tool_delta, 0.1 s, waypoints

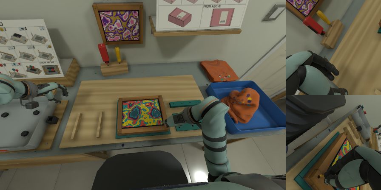R 131 479 170, 3 98 20, -100 4 -8, 0, tips 12 35 105, 18 41 105, 4 43 105. L -369 406 269, 0 100 0, -27 0 -96, 28, tips 13 -19 105, 18 -60 106, 3 -59 105. Base. Camera 573, 1 82 58, 100 -1 0

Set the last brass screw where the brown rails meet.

R498506500500498499500t501504498i500497499m500500500 L500500500500500500501t500500500i500500500m500500500 B500501500
